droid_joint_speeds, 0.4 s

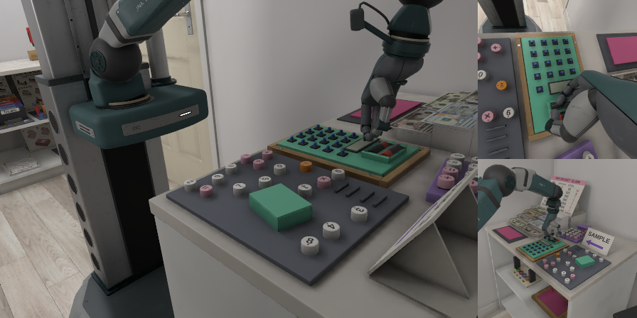R joints -19 49 62 79 -111, 623 157 825, 25 -51 -82, -61 58 -54, 5, tips 18 32 106, 18 62 108, 7 44 74. Torso joints 468. Camera 880 -347 1041, -70 59 -40, 67 74 -7

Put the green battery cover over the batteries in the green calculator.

[0.08, -0.33, 0.52, -0.74, 1.45, 0.94, 0.000, 0.000, 0.000, 0.000, 0.000, 0.000, 0.000, 0.000, 0.000, 0.000]
